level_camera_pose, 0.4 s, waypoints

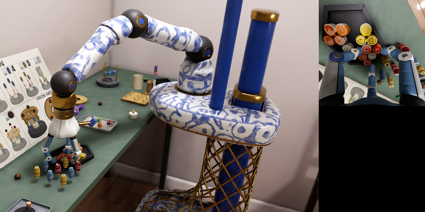R -241 598 934, -1 100 2, -6 2 -100, 49, tips 0 -33 147, 28 16 146, -28 16 146. Base. Camera 1405, 4 39 92, 99 -10 0
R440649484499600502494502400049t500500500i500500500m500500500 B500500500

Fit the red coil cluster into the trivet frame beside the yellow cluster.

R440650483499600502495502400052t500498500i502501500m499500500
